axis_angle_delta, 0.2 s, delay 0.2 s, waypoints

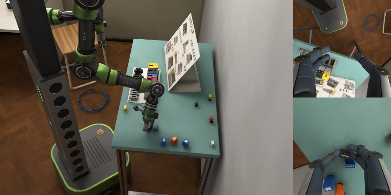R 218 -397 27, -2 6 -100, 81 58 2, 19, tips 0 -12 146, 12 25 147, -12 23 148. L 257 154 200, 2 -7 -100, 40 91 -5, 61, tips 0 39 146, 12 -39 147, -12 -39 147. Base. Camera -328 -1217 1303, 37 57 -73, 84 -54 1

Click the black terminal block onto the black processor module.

right position: 0.1 0.0 0.6; rotation: -0.26 -0.14 0.95 0.9; gripper: 0.4; thumb: 0.0 1.5 -0.6; index: 0.0 0.0 0.0; middle: 0.0 -2.4 -0.8
left position: 0.0 0.0 0.0; gripper: 6.1; thumb: 0.0 0.0 0.0; index: 0.0 0.0 0.0; middle: 0.0 0.0 0.0
base: 0.0 0.0 0.1
